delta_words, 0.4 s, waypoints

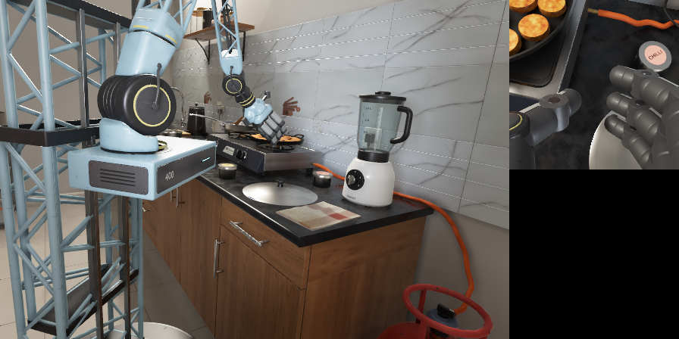R 81 153 1261, 56 72 41, 63 -5 -77, 27, tips 0 -26 176, 30 24 178, 0 24 178, -30 24 178. Base. Camera 1157, 2 23 97, 100 -7 0

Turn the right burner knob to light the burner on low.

R left 136 down 39 away 86 tipaway 8 cw 7 tipright 5 open 1t500499499i500500500m500500500r500500500
